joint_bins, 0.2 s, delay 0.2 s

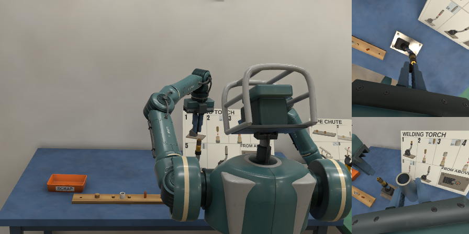R joints 71 21 -29 108 -130 96 22, 546 -83 295, 71 44 -54, 53 -85 1, 25. L joints 123 12 -110 54 -59 98 52, 559 102 257, 4 0 -100, 24 -97 1, 8. Torso joints 264. Base. Camera -1068 371 766, 96 -11 -27, -10 -99 5

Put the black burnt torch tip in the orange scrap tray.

128 128 128 128 128 128 128 0 138 160 118 166 112 103 120 1 128 128 128 128
